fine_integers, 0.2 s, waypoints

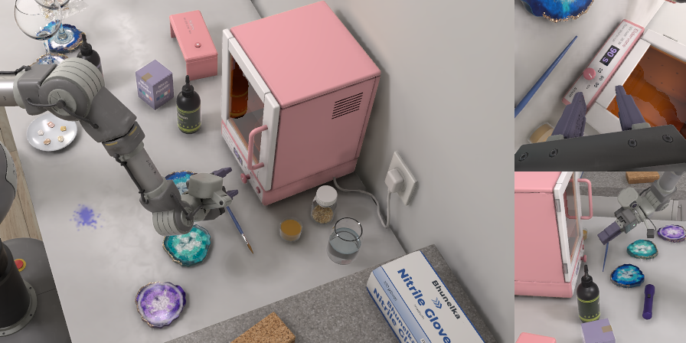R 614 -268 93, 76 48 -44, -2 70 72, 45. Camera 214 -1155 1455, 28 52 -80, 91 -41 5
61420,-26811,9297,3961,21233,9090,4486

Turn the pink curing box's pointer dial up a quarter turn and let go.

done
